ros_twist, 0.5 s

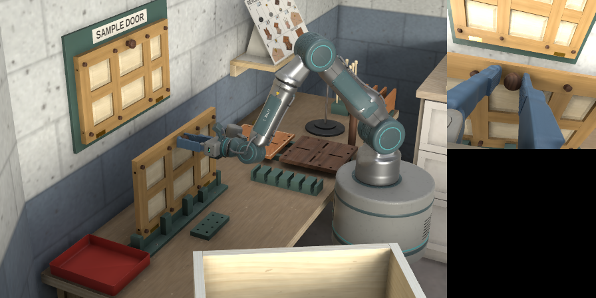R 614 319 311, 100 -5 -2, -5 -99 -12, 38. Base. Camera -473 2214 1310, 40 -81 -43, -90 -45 0

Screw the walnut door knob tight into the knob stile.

twist: {linear: {x: 0.000, y: 0.018, z: 0.027}, angular: {x: -2.22, y: 0.08, z: 0.01}}
gripper: {position: 0.038}
cmd_vel: {linear: {x: 0.000, y: 0.000}, angular: {z: 0.000}}
